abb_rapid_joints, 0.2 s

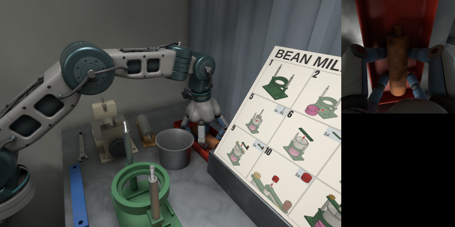R joints 28 -26 50 55 0 65 44, 761 -100 26, 17 -1 -98, 68 -72 12, 65, tips 0 -42 156, 41 0 157, 0 41 157, -42 0 157. Torso joints 518. Base. Camera 366 -527 431, 45 75 -48, 85 -52 -2
MoveAbsJ [28.2,-25.9,49.6,55.2,-0.1,65.2,44.1], vmax, fine, tool0;
g_MoveTo 64.5;
Set_thumb [0.0,-42.3,156.4];
Set_index [41.1,0.0,157.4];
Set_middle [0.0,41.3,157.2];
Set_ring [-41.9,0.0,156.6];
Set_torso [518.3];
Set_base [0.0,0.0,0.0];

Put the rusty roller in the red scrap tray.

MoveAbsJ [28.1,-25.8,49.4,55.0,-0.1,65.5,44.1], vmax, fine, tool0;
g_MoveTo 69.1;
Set_thumb [0.0,-47.3,157.0];
Set_index [45.2,0.0,157.4];
Set_middle [0.0,45.4,157.2];
Set_ring [-47.2,0.0,157.2];
